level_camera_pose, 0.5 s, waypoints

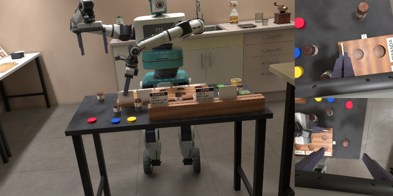R -334 322 1625, 0 100 0, -100 0 9, 128. L -185 566 1557, -31 95 1, 0 -1 100, 3. Base. Camera 642, -4 36 93, 99 10 0
R417580656500600500400500509128 L454642639469595501500499600003 B500500500

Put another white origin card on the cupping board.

R417581656500600500400500509128 L454642639469595500500500600018 B499500500
